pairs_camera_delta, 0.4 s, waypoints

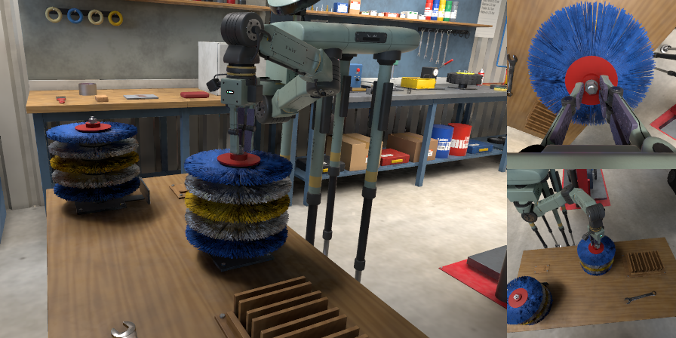R -32 -57 905, -4 95 31, 50 -25 83, 27. Base. Camera 502, 4 -95 -31

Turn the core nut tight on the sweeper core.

position x=+0 y=+0 z=+0 rotation rx=+2.0 ry=-49.1 rz=-15.8 | base forward=+0 left=+0 turn_left=+0.0
